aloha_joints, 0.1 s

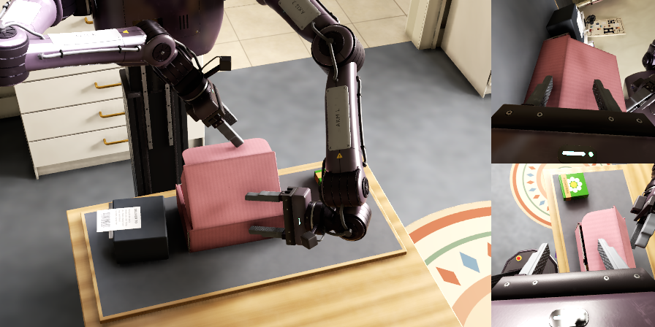R joints 102 23 -102 130 -47 -17 -74, 334 105 1084, 19 57 -80, 98 -11 16, 79. L joints 82 21 -125 44 -47 96 -101, 510 101 1003, -53 -81 -24, -41 -1 91, 66. Torso joints 820. Base. Camera 1502 -222 2151, -69 21 -69, 28 96 2
[1.426, 0.370, -2.181, 0.775, -0.816, 1.675, -1.762, 0.60, 1.779, 0.404, -1.772, 2.270, -0.822, -0.296, -1.291, 0.72, 0.820, 0.000, 0.000, 0.000]

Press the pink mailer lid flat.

[1.427, 0.372, -2.181, 0.779, -0.819, 1.670, -1.760, 0.60, 1.776, 0.406, -1.774, 2.266, -0.821, -0.293, -1.293, 0.72, 0.820, 0.000, 0.000, 0.000]
